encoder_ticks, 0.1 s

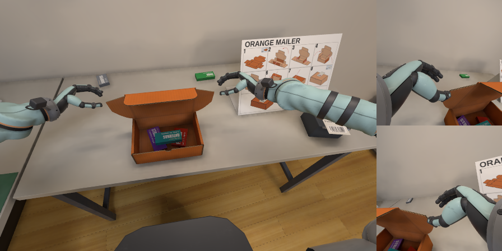R joints 42 73 -50 105 96 -9 53, 539 -195 202, 13 88 -46, 99 -10 9, 36, tips 13 15 105, 18 63 105, 3 64 105. L joints 51 78 -63 105 -22 4 168, 538 205 203, 12 -88 -46, -99 -9 -9, 36, tips 13 -15 104, 18 -64 105, 3 -64 105. Torso joints 286. Base. Head -8 49. Camera 114 -12 586, 59 -10 -80, -15 -99 1
2527,2877,1477,3246,3135,1945,2646,36,13,15,105,18,63,105,3,64,105,2626,2932,1331,3242,1793,2092,3965,36,13,-15,104,18,-64,105,3,-64,105,286,0,0,2048,1952,2600

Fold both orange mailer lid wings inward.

2422,2854,1570,3287,2889,1982,2774,35,13,15,105,18,64,105,3,64,105,2480,2906,1483,3279,1763,2062,3900,36,13,-15,104,18,-64,105,3,-64,105,286,0,0,2048,1952,2600
